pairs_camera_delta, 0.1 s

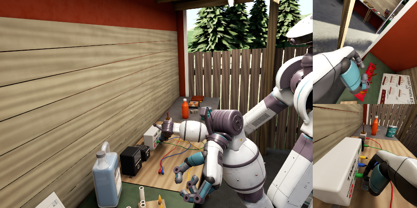R 42 304 1657, -33 82 47, 48 -28 83, 0, tips 23 45 134, 28 65 136, 9 56 78. L 62 240 597, -80 58 14, -28 -57 77, 10, tips 24 -37 133, 26 -80 135, 9 -54 92. Base. Camera 1599, -7 -96 -28

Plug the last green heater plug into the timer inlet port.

R: position x=+2 y=+0 z=-1 rotation rx=+0.0 ry=-0.1 rz=+0.0 thumb thumb_x=+2 thumb_y=+5 thumb_z=-3 index index_x=+1 index_y=-4 index_z=-2 middle middle_x=+0 middle_y=+0 middle_z=+0 | L: position x=+0 y=+0 z=+0 grip=+1 thumb thumb_x=+0 thumb_y=+0 thumb_z=+0 index index_x=+0 index_y=+0 index_z=+0 middle middle_x=+0 middle_y=+0 middle_z=-1 | base forward=+0 left=+0 turn_left=+0.0
